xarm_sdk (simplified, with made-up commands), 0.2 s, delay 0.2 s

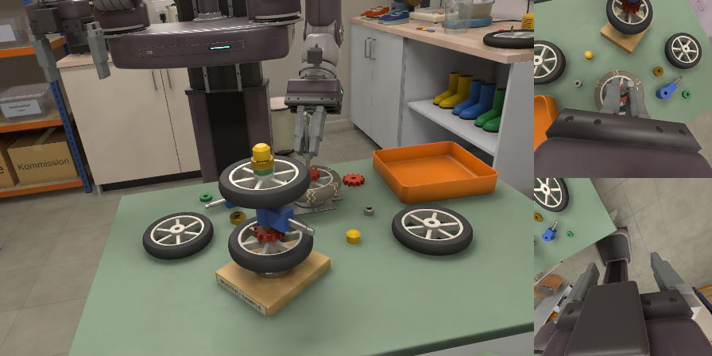R 349 -156 261, 0 0 -100, 0 -100 0, 94. L 393 267 114, 63 -15 -76, -24 -97 -1, 16. Camera 1057 308 394, -88 -16 -45, -13 99 -9
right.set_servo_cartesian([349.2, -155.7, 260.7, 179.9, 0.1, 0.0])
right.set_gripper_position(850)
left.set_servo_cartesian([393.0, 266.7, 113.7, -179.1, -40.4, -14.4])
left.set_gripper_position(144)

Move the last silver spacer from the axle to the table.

right.set_servo_cartesian([348.8, -155.8, 260.9, 179.9, 0.0, 0.0])
left.set_servo_cartesian([392.1, 266.0, 191.5, -179.5, -40.6, -22.7])
left.set_gripper_position(93)
